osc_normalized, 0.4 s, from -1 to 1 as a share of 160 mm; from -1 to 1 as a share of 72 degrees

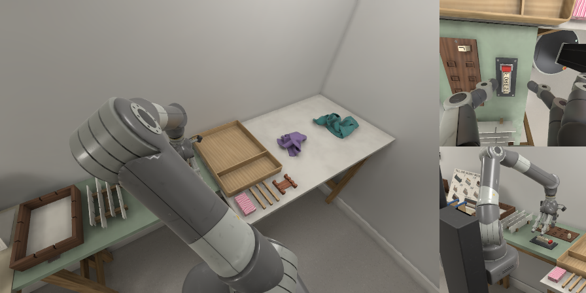R 560 62 1007, -6 -1 -100, -99 -10 6, 60, tips 0 -43 176, 30 123 158, 0 41 178, -30 125 157. Camera 14 125 1702, 64 -27 -72, -39 -92 0

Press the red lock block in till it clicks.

done
